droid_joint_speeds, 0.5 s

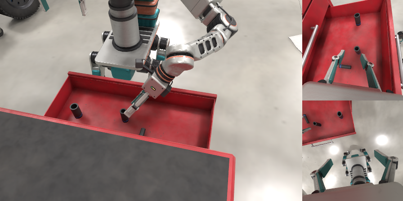R joints 141 14 -95 93 -93 112 -138, 494 -21 1052, 0 0 -100, 0 -100 0, 144. L joints 68 47 -39 89 115 -92 -44, 699 271 826, 26 -58 -77, -94 4 -35, 60. Torso joints 167. Camera 1174 497 1527, -58 -19 -79, -25 97 -5

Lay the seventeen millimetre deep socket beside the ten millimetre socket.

[0.00, 0.00, 0.00, 0.00, 0.00, 0.00, 0.00, 0.00, 0.01, -0.03, -0.06, -0.16, 0.21, -0.03, 0.25, 0.58, 0.000]
